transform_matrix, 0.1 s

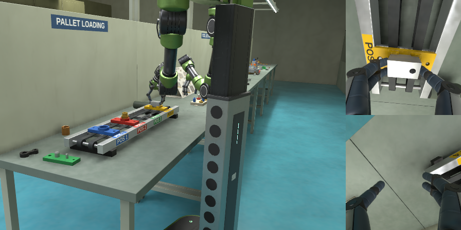R 401 -436 167, 0 0 -100, 21 98 0, 80, tips 0 -49 145, 12 48 147, -12 48 147. L 505 -177 120, -1 -7 -100, 97 26 -2, 58, tips 0 39 145, 12 -37 146, -12 -37 146. Base. Camera -764 1326 525, 58 -78 -24, -80 -61 3
right matrix: -0.978 0.209 0.002 0.401 0.209 0.978 -0.003 -0.436 -0.003 -0.002 -1.000 0.167; gripper: 0.080; thumb: 0.000 -0.049 0.145; index: 0.012 0.048 0.147; middle: -0.012 0.048 0.147
left matrix: -0.261 0.965 -0.006 0.505 0.963 0.261 -0.069 -0.177 -0.065 -0.023 -0.998 0.120; gripper: 0.058; thumb: 0.000 0.039 0.145; index: 0.012 -0.037 0.146; middle: -0.012 -0.037 0.146
base: 0.000 0.000 0.000

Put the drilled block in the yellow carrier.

right matrix: -0.978 0.209 0.002 0.401 0.209 0.978 -0.005 -0.436 -0.003 -0.004 -1.000 0.167; thumb: 0.000 -0.050 0.145
left matrix: -0.260 0.966 0.015 0.503 0.961 0.260 -0.090 -0.176 -0.091 -0.009 -0.996 0.118; gripper: 0.044; thumb: 0.000 0.021 0.142; index: 0.012 -0.022 0.143; middle: -0.012 -0.021 0.143
